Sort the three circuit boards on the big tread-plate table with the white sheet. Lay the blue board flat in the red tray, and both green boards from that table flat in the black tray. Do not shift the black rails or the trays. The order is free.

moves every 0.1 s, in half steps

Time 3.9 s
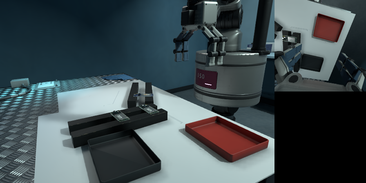C517 R542519380500600500543500410120e581416441

R500500500500500500460
R495504515500502500460
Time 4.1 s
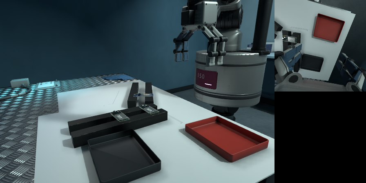C517 R542519380500600500543500410119e581416440

R485508541501504498460
R474514569501504496460
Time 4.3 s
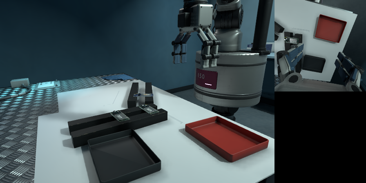C517 R541520384500600500542500409112e580415442

R466518586502506494460
R464520593504508493460
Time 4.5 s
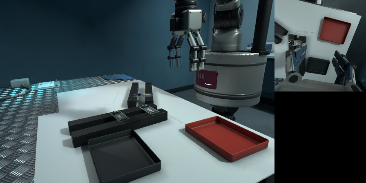C517 R537523395503600501540500408090e578413446

R464522598504508493500
R462522597504508495500
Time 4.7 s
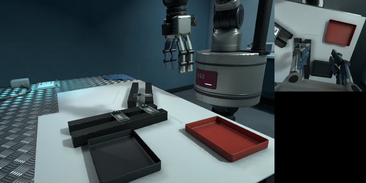C517 R534525403505600502538500407075e576412450

R462522597504508495500
R464524593504508493500
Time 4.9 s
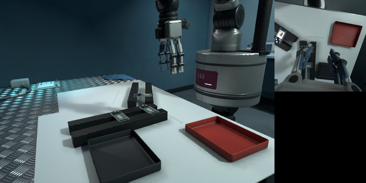C517 R529527416508600503534500406064e573411454

R463526595502508492500
R465526596502510492500
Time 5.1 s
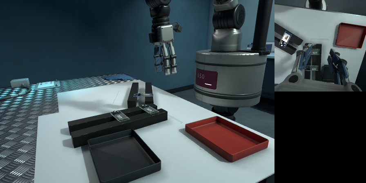C517 R525530426511599503531499405064e569412458

R465526596504510493500
R466528594505510491500
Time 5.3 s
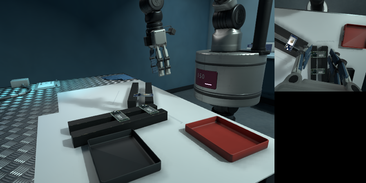C517 R521533436514599503527499404064e565413462

R464530593505512491500
R461532595503512490500
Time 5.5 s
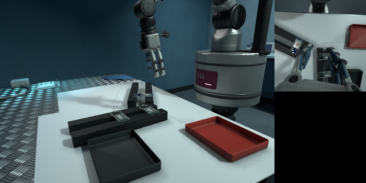C517 R518536444517598504524499403064e560415466

R464534593503512490500
R465538590504514489500
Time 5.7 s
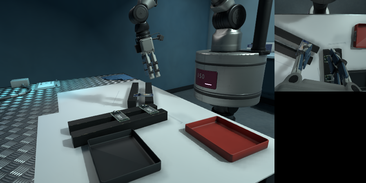C517 R515539454521598503520499402064e555418471

R466542588504516487500
R464548585504518487500
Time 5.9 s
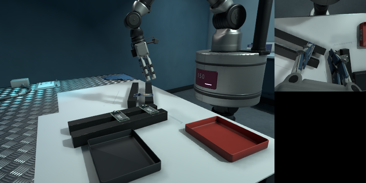C517 R510545465528596503512499401064e549422475

R468554580503522484500
R477554560502522482500
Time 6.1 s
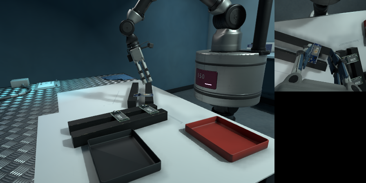C517 R507551474535594501503499400064e542429480

R485548535501518484500
R493532515501512490500
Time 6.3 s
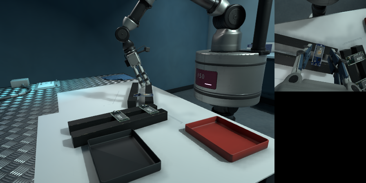C517 R505555477540592499498499400064e537436483

R499514504
hold
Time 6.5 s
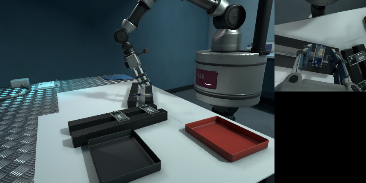C517 R505556477541591498496500400064e536439484

hold
hold
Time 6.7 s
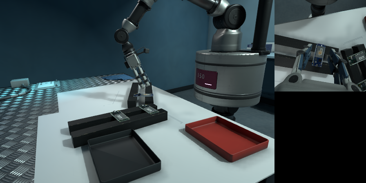C517 R505556477541591498496500400064e536439484

R500504500
R501520498
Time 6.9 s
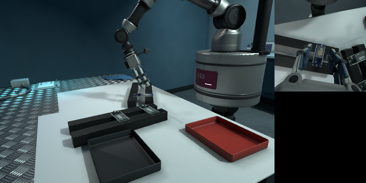C517 R505557477540591498496500400064e536439484

R501538496
R501544496
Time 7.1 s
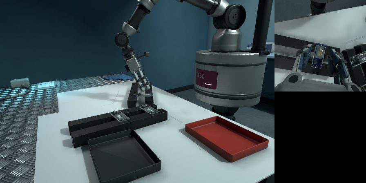C517 R506562476541591498496500400064e535441483

R498540499
R500532500
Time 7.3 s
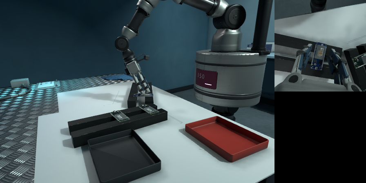C517 R505566476541591498496500400064e533444483

R500522500
R500510500
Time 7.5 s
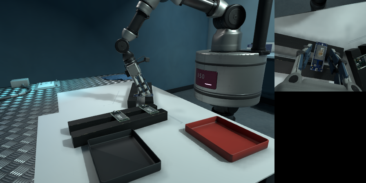C517 R506568476541591498496500400064e532446483

hold
R500500500500500500475
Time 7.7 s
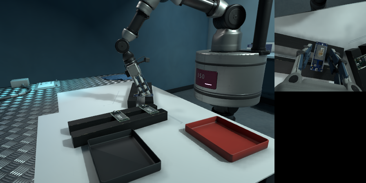C517 R506568476541591498496500400064e532446483

hold
hold
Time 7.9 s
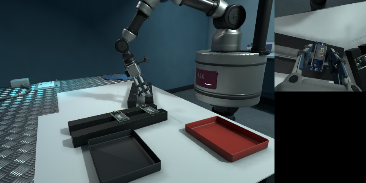C517 R505568476541591498496500400056e532447483

hold
hold
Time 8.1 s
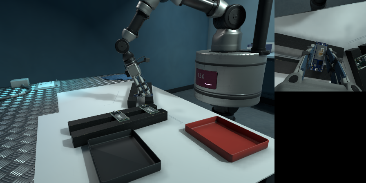C517 R505568476541591498496500400045e532447483

hold
R500498500
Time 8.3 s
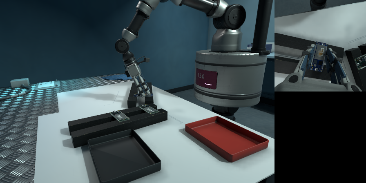C517 R505568476541591498496500400044e532447483

R500484500500500500493
R500468500500500500504
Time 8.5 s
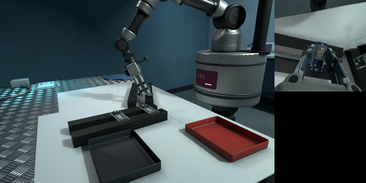C517 R505566476541591498496500400044e533446483

R500452500
R502450501
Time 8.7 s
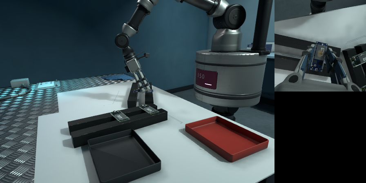C517 R505560476540592498496500400044e534442483

R500468500
R500488500
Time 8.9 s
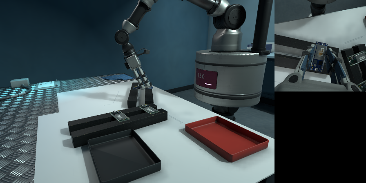C517 R506557476540591498496500400044e536439483

hold
hold
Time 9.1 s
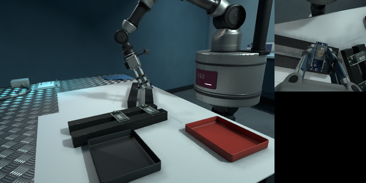C517 R506557476541591498496500400044e536439483

R516494478500508500500
R530490451500516500500
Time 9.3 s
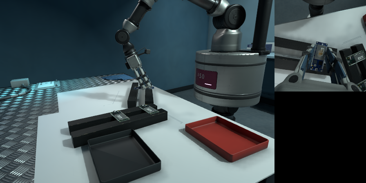C517 R508557473541591497492500400044e536438483

R546492429502522501500
R557496415500528500500
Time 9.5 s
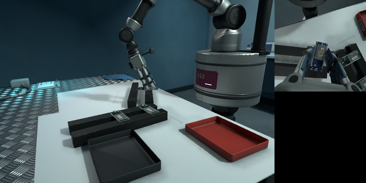C517 R511556467540591495486501401044e539435479

R558498410498530499500
R561498408498530499500
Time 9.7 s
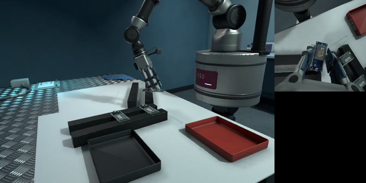C517 R519556455539591489473500404044e541432475

R561500408498530499500
R561500408498530499500
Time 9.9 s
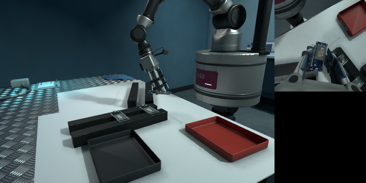C517 R526556445537592485462500407044e544430470

R561500408498530499500
R559498408498530499500
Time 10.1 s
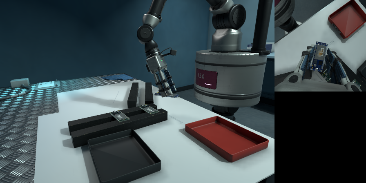C517 R532556436536592481453500412044e548427465

R561498408498528499500
R561500408498528499500
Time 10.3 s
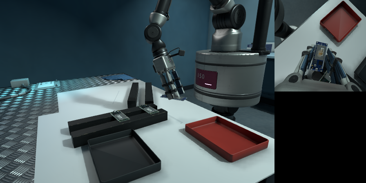C517 R539556426533592477444500417044e551426460

R562500406500530500500
R561500408500530500500
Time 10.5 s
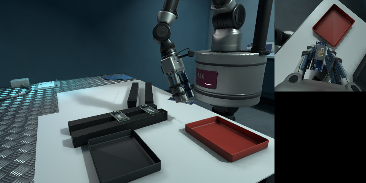C517 R545556416531592475435500424044e556425455

R562498406498530499500
R562498406498530499500
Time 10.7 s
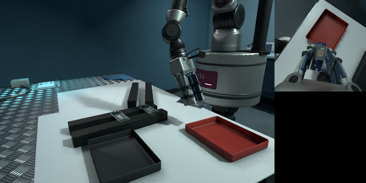C517 R552556406528592471427500431044e560424449

R562500406498530499500
R560502406498530499500
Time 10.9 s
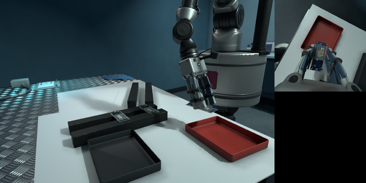C517 R558556396524592468420500440044e566423444

R558512410498530499500
R554524418498528499500
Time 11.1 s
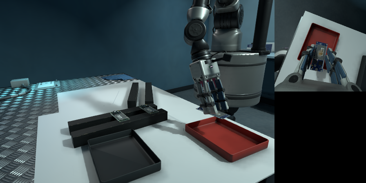C517 R563557389522592466415501447044e571424438

R539538439497524501500
R523544461497518501500
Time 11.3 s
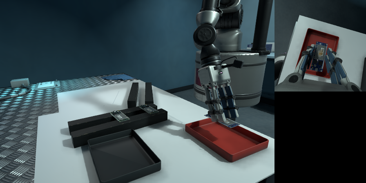C517 R568562381518592464410500456044e574427433

R509530484498510499500
R502512494
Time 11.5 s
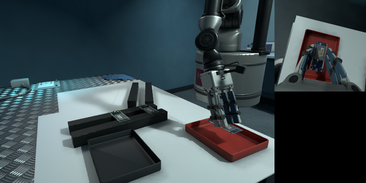C517 R569565380517591463409500459044e575430430

hold
hold
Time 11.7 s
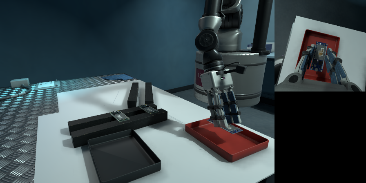C517 R569565380517591463409500459044e575430430

R498518499
R500536500
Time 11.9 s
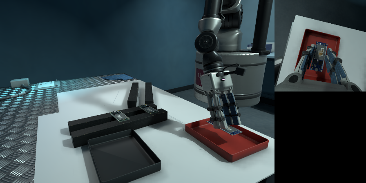C517 R569568380517591463409500458044e574431429

R500542500
R500536500
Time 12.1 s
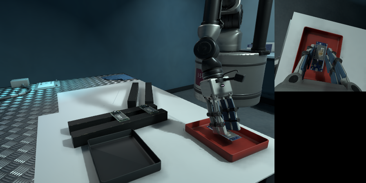C517 R569571380517591463409500459044e573435427

R499528502
R498520499
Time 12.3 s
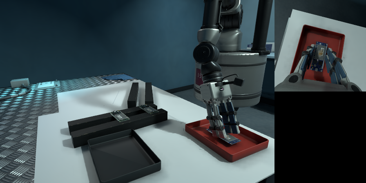C517 R569575380517591463409500459044e572438426

R498510499
R500502500500500500514
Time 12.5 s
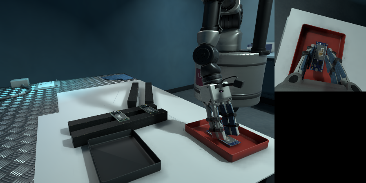C517 R569576380517591463409500458044e572439426

R501500503500500500510
hold
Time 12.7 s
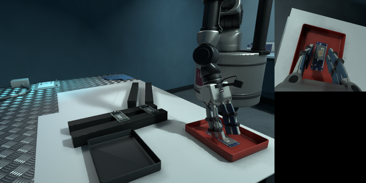C517 R569576380517591463409500458052e572439426

R500500500
hold
hold
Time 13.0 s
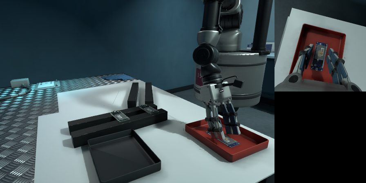C517 R569576380517591463409500458054e572439426

R500470500502500501500
R498440499505500504510
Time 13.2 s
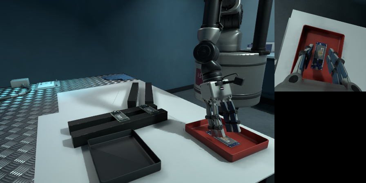C517 R569571380517592464409500459054e572437426

R492426504511498506500
R486432512515498507500
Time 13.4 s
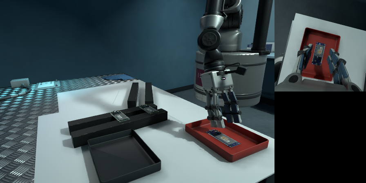C517 R568564381515594468409500458063e575430429

R474436517518498508500
R452448533522498509500
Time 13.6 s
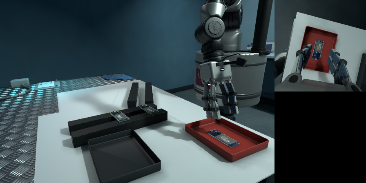C517 R565557383512596474410500457064e578425433

R427464550525498512500
R410482564527496513500
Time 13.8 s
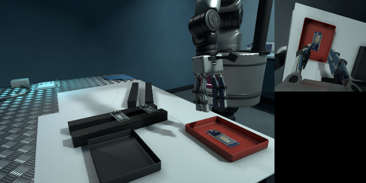C517 R556554389508598483410500456064e577422436

R404494570529496514500
R403500572531496516500
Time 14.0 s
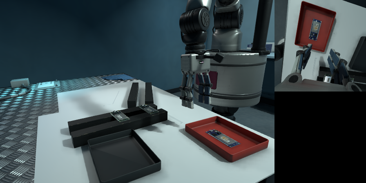C517 R546553396504600493411500455064e574422438

R404502570531498516500
R404502570529498516500
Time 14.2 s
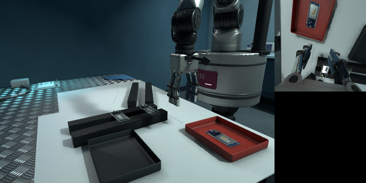C517 R536553404498600504411500454064e571423439

R404502570529496516500
R404502570528496517500
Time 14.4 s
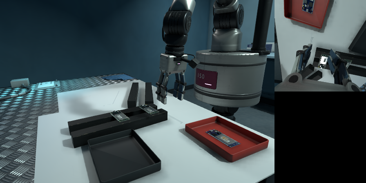C517 R526553411493599513412500452064e567425440

R408504569528496517500
R422512559527496515500
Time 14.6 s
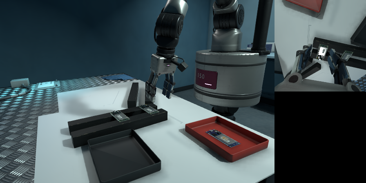C517 R517554418487597522413500451064e563428441

R439522546522498511500
R464518526512498508500
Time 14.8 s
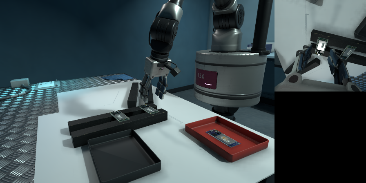C517 R512556421485595528413500451064e560432440

hold
hold
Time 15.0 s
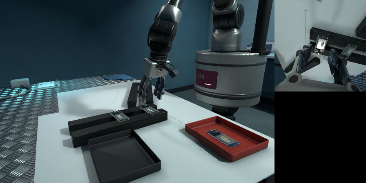C517 R511556423483594529413500450064e560433440

hold
R498502499
